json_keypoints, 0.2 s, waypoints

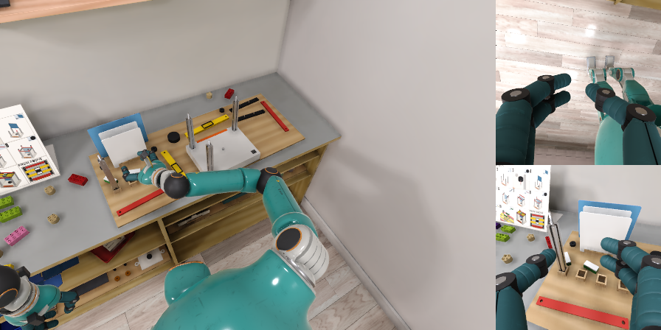R 598 -104 240, 92 16 -35, 18 -98 2, 52, tips 0 -35 146, 12 34 147, -12 34 147. L 298 238 250, -1 -1 -100, -10 -100 1, 16, tips 0 17 145, 12 -16 147, -12 -17 146. Base. Camera -38 31 1001, 41 -45 -79, -66 -75 8
{"right": {"points": [487.7, -123.2, 282.7, 591.9, -68.6, 239.5, 604.8, -139.3, 241.1], "thumb": [0.0, -35.0, 145.7], "index": [11.5, 33.9, 146.9], "middle": [-11.5, 33.9, 146.8]}, "left": {"points": [298.5, 238.7, 370.0, 296.0, 219.5, 250.2, 299.7, 255.7, 249.8], "thumb": [0.0, 17.0, 145.4], "index": [11.5, -16.4, 146.6], "middle": [-11.5, -16.6, 146.4]}, "base": [0.0, 0.0, 0.000]}

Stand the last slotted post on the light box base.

{"right": {"points": [509.0, -62.0, 246.7, 624.1, -24.7, 214.4, 625.0, -96.5, 214.6], "thumb": [0.0, -35.3, 144.9], "index": [11.5, 34.2, 147.0], "middle": [-11.5, 34.2, 146.8]}, "left": {"points": [298.3, 238.8, 370.0, 295.8, 219.3, 250.2, 299.5, 255.9, 249.8], "thumb": [0.0, 16.9, 145.5], "index": [11.5, -16.5, 146.6], "middle": [-11.5, -16.2, 146.4]}, "base": [0.0, -0.1, 0.000]}
